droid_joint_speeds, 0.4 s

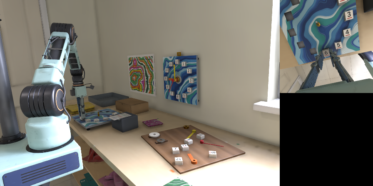R joints -57 43 9 83 -8 55 66, 289 510 68, 0 0 -100, 3 -100 0, 24. Torso joints 307. Base. Camera -50 -698 404, 54 82 -18, 83 -55 -7

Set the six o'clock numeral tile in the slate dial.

[0.00, 0.03, 0.00, 0.01, 0.00, -0.04, 0.00, 1.00, 0.000, 0.000, 0.000, 0.000]
